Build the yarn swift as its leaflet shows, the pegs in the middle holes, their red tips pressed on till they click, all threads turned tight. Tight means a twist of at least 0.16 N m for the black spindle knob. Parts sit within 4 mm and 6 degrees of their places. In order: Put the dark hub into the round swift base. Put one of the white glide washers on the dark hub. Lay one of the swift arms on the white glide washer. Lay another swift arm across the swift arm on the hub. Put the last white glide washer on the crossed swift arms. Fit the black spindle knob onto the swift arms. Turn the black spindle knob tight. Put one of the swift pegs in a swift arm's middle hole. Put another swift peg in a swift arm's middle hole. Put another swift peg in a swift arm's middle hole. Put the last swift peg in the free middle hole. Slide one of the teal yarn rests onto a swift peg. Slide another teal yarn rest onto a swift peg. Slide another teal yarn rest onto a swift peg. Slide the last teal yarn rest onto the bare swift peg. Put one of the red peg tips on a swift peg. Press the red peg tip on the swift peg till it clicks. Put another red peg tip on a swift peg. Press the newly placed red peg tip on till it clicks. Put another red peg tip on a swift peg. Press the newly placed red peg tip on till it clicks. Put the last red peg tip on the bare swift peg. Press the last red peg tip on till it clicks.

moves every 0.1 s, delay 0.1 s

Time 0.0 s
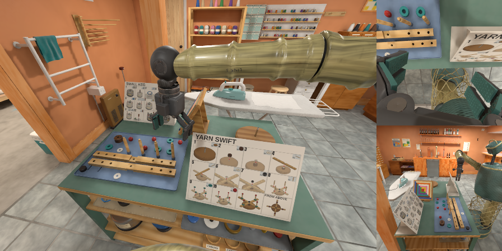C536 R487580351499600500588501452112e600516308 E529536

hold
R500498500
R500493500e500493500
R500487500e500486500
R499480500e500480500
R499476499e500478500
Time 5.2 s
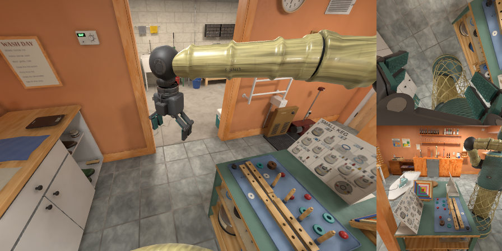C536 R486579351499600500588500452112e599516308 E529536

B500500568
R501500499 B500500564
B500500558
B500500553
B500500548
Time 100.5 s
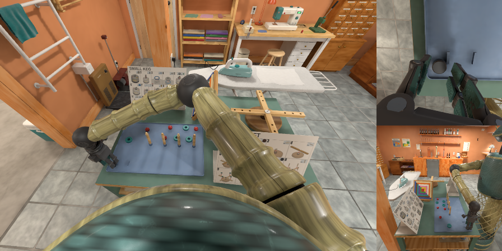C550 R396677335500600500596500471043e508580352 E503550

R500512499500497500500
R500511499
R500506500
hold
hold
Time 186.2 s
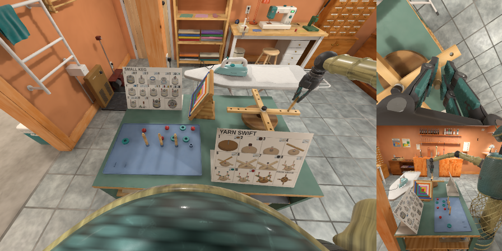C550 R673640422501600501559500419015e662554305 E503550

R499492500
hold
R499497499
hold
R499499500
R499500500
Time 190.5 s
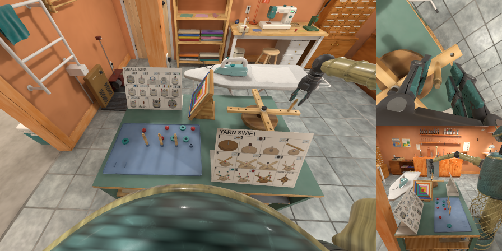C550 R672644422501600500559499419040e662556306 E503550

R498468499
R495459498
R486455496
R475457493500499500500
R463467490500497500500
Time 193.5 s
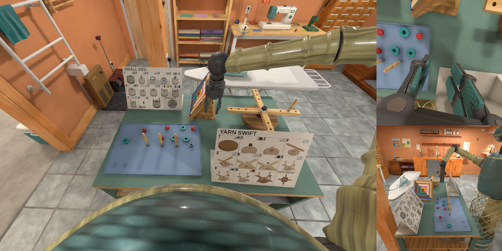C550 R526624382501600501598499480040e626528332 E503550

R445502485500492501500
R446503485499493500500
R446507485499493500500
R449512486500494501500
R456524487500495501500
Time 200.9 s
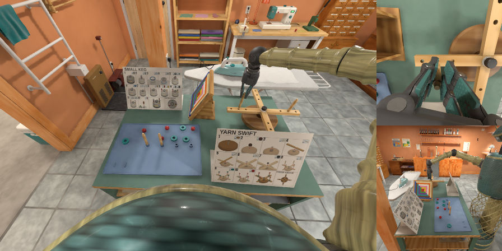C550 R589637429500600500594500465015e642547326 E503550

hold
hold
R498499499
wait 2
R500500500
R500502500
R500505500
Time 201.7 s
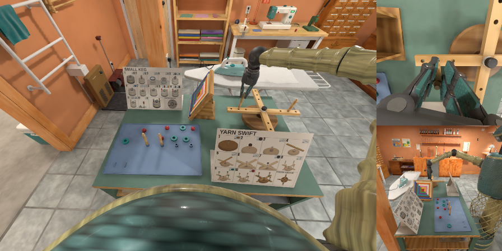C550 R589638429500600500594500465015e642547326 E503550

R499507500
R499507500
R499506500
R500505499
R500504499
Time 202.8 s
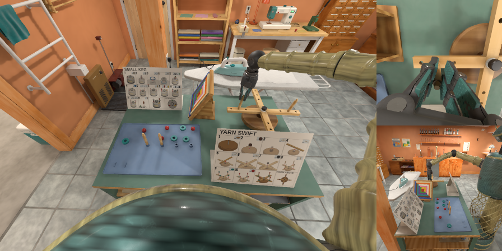C550 R589642429500600500594500465015e642549327 E503550

R499506500
R499507500
R500506500500500500525
R500504500
hold
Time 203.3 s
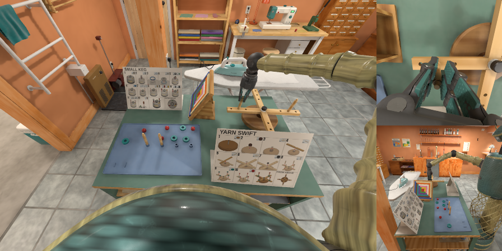C550 R589645429500600500594500465034e642550327 E503550

hold
hold
hold
R500491499
R499481499
R498468499
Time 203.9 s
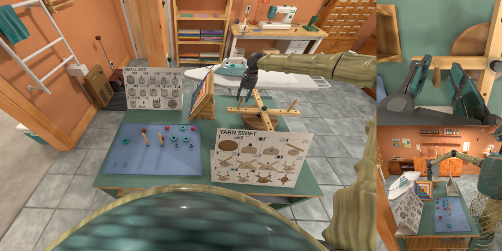C550 R589641429500600500594501465040e642548326 E503550

R496459497
R490452493
R483452486
R474458478500498500500
R467467471499497500500
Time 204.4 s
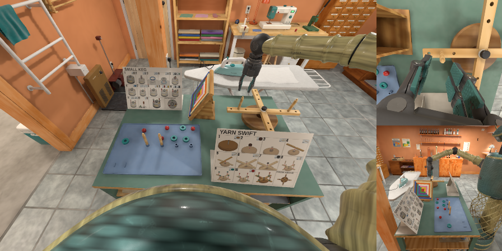C550 R582618423500600501594501466040e643537322 E503550

R462477467499496500500
R459485465499496500500
R456490465499495500500
R454492467500495500500
R452495469500495500500
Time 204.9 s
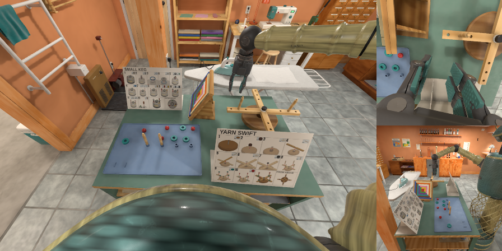C550 R560610405500600501597500474040e642529319 E503550

R451498471499495500500
R450501473499495501500
R448503475499495501500
R449505478499495500500
R448507480500494500500
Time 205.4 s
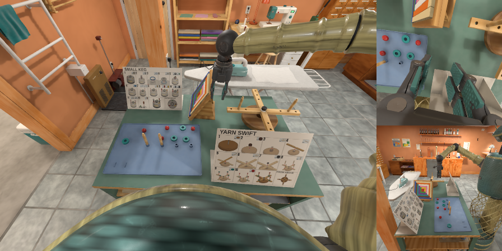C550 R533610391500600500599500483040e630524327 E503550

R447510483500494501500
R446511484500495501500
R446512485500495500500
R447512485500495500500
R447513485500495501500
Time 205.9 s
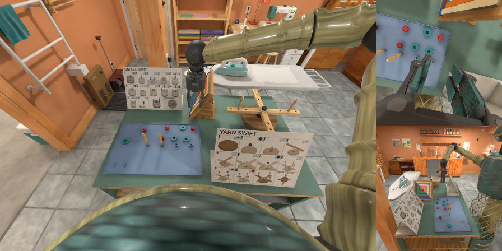C550 R505616382501600500600499493040e611523339 E503550

R447512485500495501500
R447512486500495501500
R446513485500495500500
R448517485500495500500
R451521487500496501500
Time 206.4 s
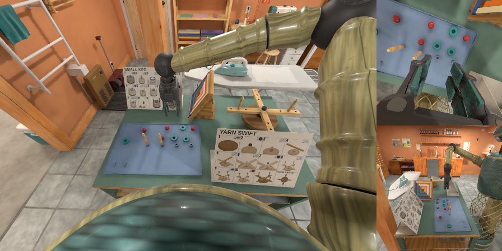C550 R476624375501600500600499502040e586525349 E503550

R459532489500497501500
R468541491
R480543494
R490540497
R497532499
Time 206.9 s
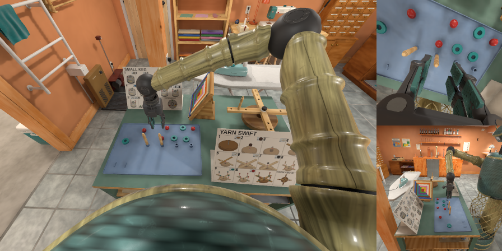C550 R461644370501600500600499505040e570537356 E503550

R500521500
R501510500
hold
R500499499
hold
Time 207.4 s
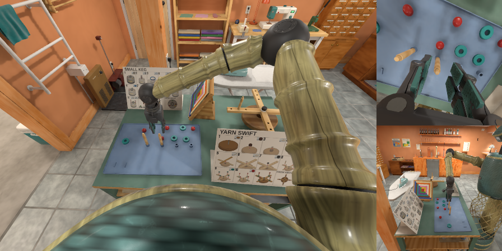C550 R461650370500600500600500505040e568540357 E503550

R500500500
hold
hold
R501500500
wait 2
R499500500
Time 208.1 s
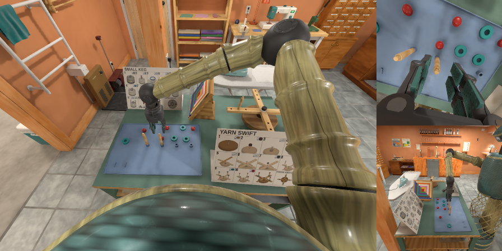C550 R461650371500600500600500505040e569540357 E503550

hold
R500503500
R500508500
R499513499
R499516499
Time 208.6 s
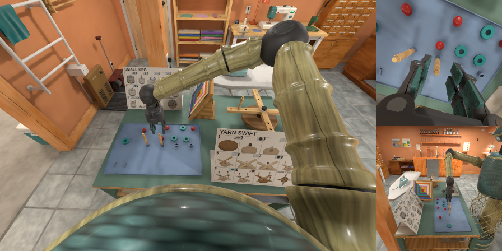C550 R461653371500600500600500505040e568542357 E503550

R499518499
R500517500
R500515500
R500513500
R500509500
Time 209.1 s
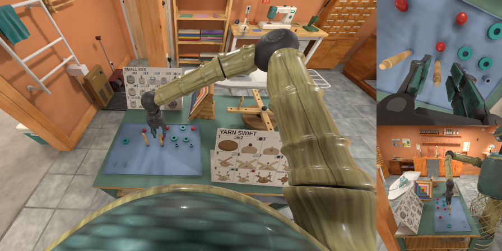C550 R461661370500600500600500505040e566547359 E503550

hold
R500500500
R500500499500499500469
hold
R500500500500500500500
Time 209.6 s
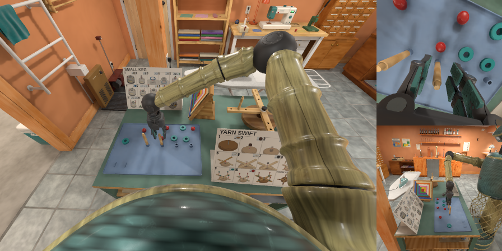C550 R461663370500600500600500506026e566547359 E503550

hold
hold
hold
R500499500500500500494
R500499500500500500504
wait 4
R500492500
R500483500
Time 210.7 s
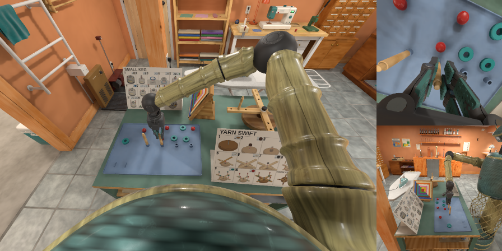C550 R461662370500600500600500505015e566547359 E503550

R502470500
R505461501
R514455504500501500500
R524455507500502500500
R536462510499504500500
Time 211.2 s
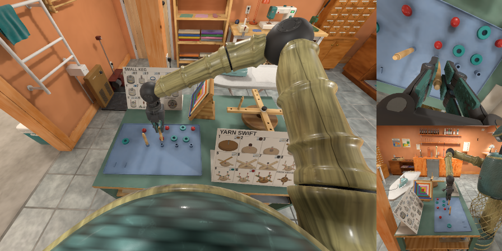C550 R465643372500600501600500504015e576535354 E503550

R544472512499506499500
R549480515500507499500
R551486515500507500500
R552488515500508500500
R553488515500509499500
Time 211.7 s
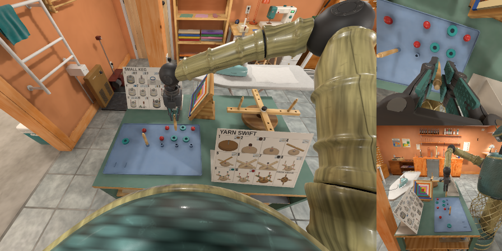C550 R490631379499600500600501493015e600529346 E503550

R552488515500509499500
R552488514499508500500
R552488514499508500500
R552488515500509499500
R551488515500509499500
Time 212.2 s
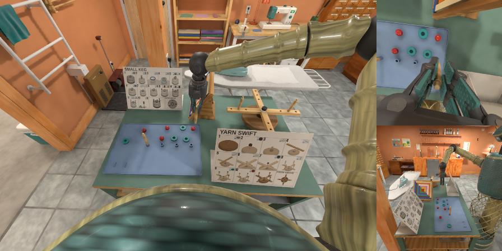C550 R518624386499600500597501477015e622527334 E503550

R551487515500509499500
R551488516500510499500
R551489516500510499500
R551489517500509500500
R551489519500509500500
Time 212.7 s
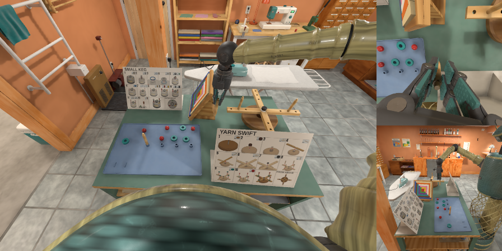C550 R546618395500600500592500460015e639528322 E503550

R550491521500510499500
R549492524501510499500
R548493526501509499500
R548494527500509499500
R547494529500510499500
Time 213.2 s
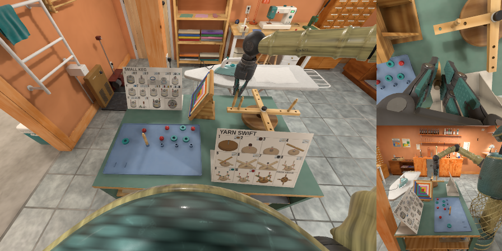C550 R574613407499600500583500445015e647530315 E503550

R545496531500509500500
R544497533501509499500
R543498534501509499500
R541498536501509499500
R539500537501509499500
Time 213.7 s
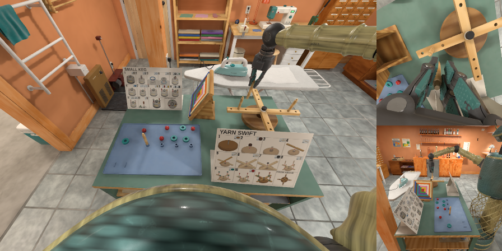C550 R598611424499600500573500431015e646534317 E503550

R538501539501509499500
R537502541501508499500
R536503542501508499500
R533504543501507499500
R531508542501507499500
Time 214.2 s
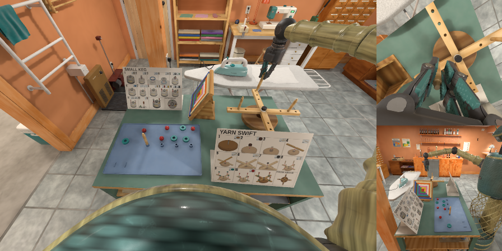C550 R619613445499600499561500421015e636542329 E503550

R529513542501507499500
R524525536501505499500
R519536530501503499500
R512542520
R505541511
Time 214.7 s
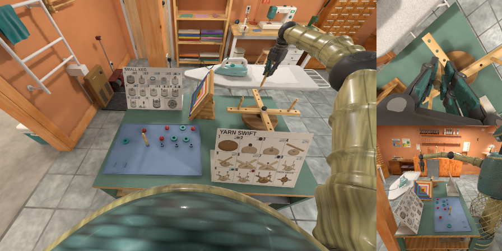C550 R634625464498600500553500415015e617561346 E503550

R501532504
R499521501
R498510500
R498504500
hold
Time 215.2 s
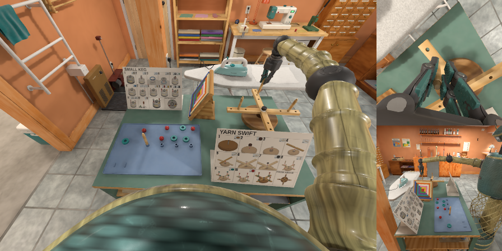C550 R635638466499600500553501415015e615567348 E503550

hold
hold
hold
R499499499
R498498499
hold
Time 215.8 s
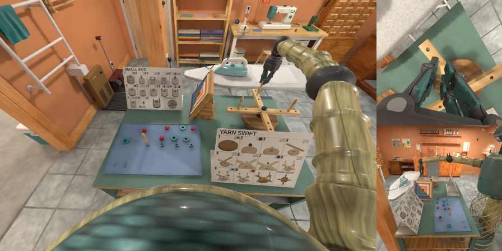C550 R635638466499600500553501415015e616567347 E503550

R499499499
hold
hold
R499504500
R499508500
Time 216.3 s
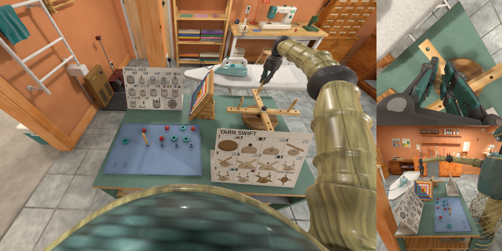C550 R635638466499600500553501415015e616567347 E503550

R499510500
R499508500
R499504500
hold
hold
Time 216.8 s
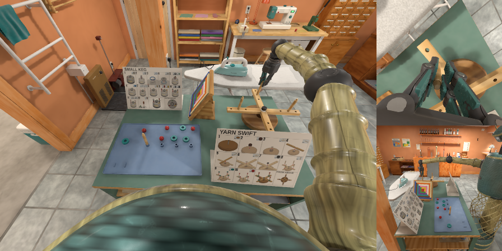C550 R634642466499600500553501415015e615569348 E503550

hold
R500502499
R500505499
R500507500
R499506500500500500525
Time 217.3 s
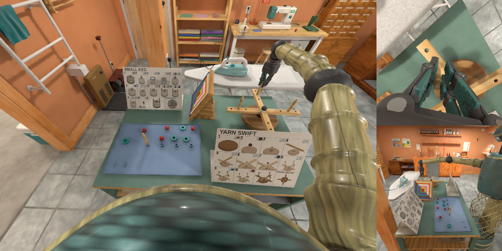C550 R635644466499600500553501415015e615570348 E503550

hold
hold
hold
R500500500
hold
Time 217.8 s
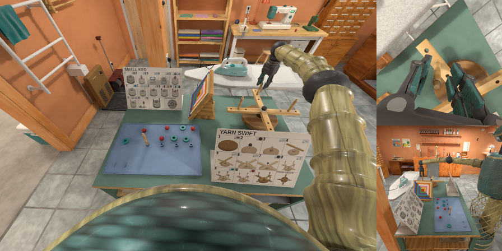C550 R635645466499600500553501415040e615571348 E503550

hold
hold
hold
R499491500
R499482500
R498469499
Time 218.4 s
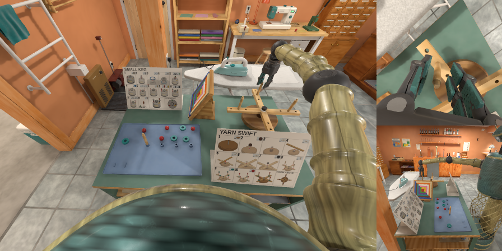C550 R634642466499600500553501415040e615569348 E503550

R496460497
R489453495
R481452491
R471459485500498500500e519460482
R461468480500495500500
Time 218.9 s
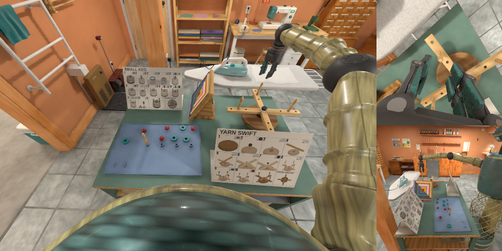C550 R627619462500600501554501416040e622552342 E503550

R455478477499493500500
R451485476499493500500
R450490476499493500500
R450490476499493501500
R450489476500493501500
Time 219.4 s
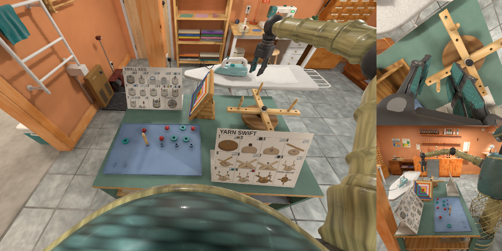C550 R601611450500600500565500424040e629538333 E503550

R450489476500493501500
R450490476499492501500
R450490476499492501500
R449491476499492500500
R449490476499491500500
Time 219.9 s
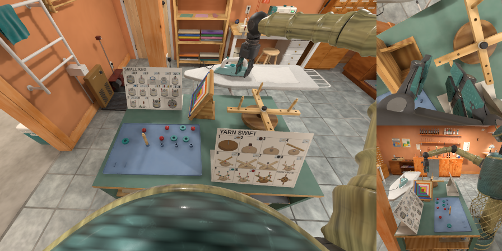C550 R575605437500600501575500433040e629530330 E503550

R448490476499491501500
R449490476500491501500
R450491476500492500500
R450493476499492500500e484487504
R449495476499491501500
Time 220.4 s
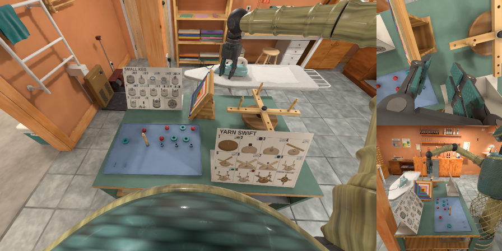C550 R548600424500600500584500446040e623524332 E503550

R450496477500491501500
R450498476500491500500
R450499475499491500500
R450501476499492501500
R450503476500492501500
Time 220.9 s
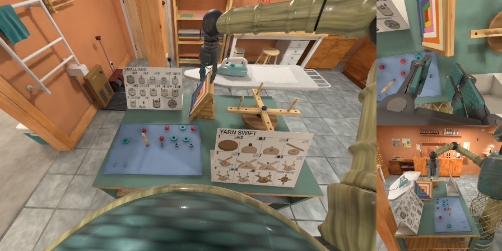C550 R522599411500600500592500461040e613520336 E503550

R450505476500491500500
R450506476500491500500
R450508476499492501500
R451510476499492501500
R452512476500492500500e467498511
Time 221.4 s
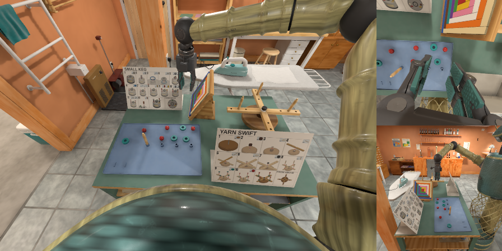C550 R495603398500600500597500476040e598519342 E503550

R452513476500492500500
R451513477500492501500
R452516477500492501500
R453518477500492500500
R453520477500493500500
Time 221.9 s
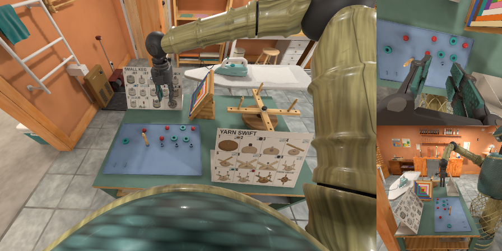C550 R469612386500600500600500490040e578520348 E503550

R454520478500493501500
R456523478500493501500
R458527479500493500500e460511507
R461532481500494500500
R468540484500496501500
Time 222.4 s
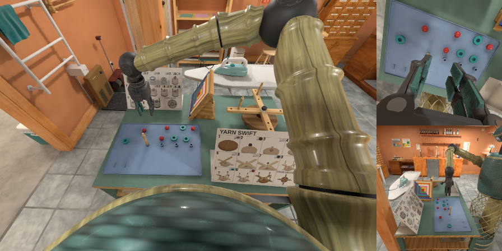C550 R446625375501600500600499503040e556527353 E503550

R476546488500498501500
R487545493
R493540496
R497530498
R500520499
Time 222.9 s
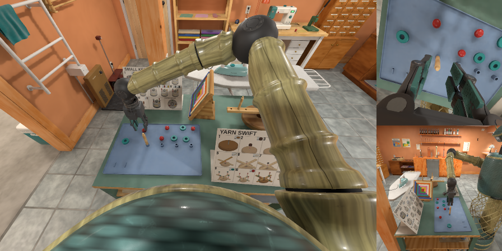C550 R438647371500600499600500505040e546540357 E503550

R501509500
hold
hold
hold
hold
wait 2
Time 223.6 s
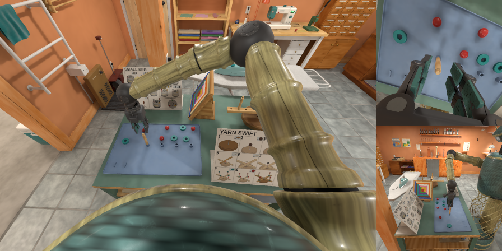C550 R438650371500600500600500505040e546541357 E503550

R501500501
hold
hold
hold
R500506499e497498499
R500511499e495502500
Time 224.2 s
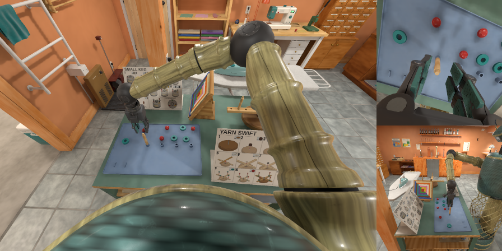C550 R438651371500600500600500505040e546541357 E503550

R500515499e496509502
R499517499e497510502
R500518499
R500516500501499500500
R500514500
